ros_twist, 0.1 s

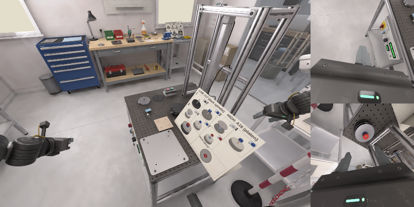R 446 -676 996, 42 -8 -90, 40 91 11, 70. L 557 329 943, 65 -16 -74, -24 -97 0, 0. Base. Camera 133 -18 1478, 74 -16 -65, -21 -98 0

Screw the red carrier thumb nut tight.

right_twist: {linear: {x: -0.004, y: 0.000, z: -0.003}, angular: {x: 0.00, y: 0.00, z: 0.00}}
right_gripper: {position: 0.070}
left_twist: {linear: {x: 0.000, y: 0.000, z: 0.000}, angular: {x: 0.00, y: 0.00, z: 0.00}}
left_gripper: {position: 0.000}
cmd_vel: {linear: {x: 0.000, y: 0.000}, angular: {z: 0.00}}
